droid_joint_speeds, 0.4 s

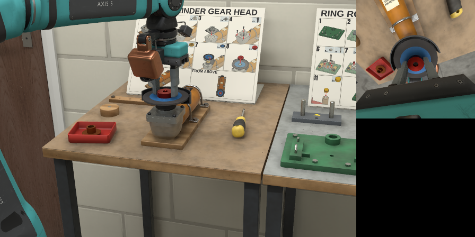R joints 39 -19 114 0 84 166, 372 -256 137, 0 0 -100, -43 -90 0, 41. Camera -780 -347 532, 92 5 -38, 4 -100 -3

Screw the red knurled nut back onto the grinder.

[0.00, 0.00, 0.00, 0.00, 0.00, -0.03, 0.54]
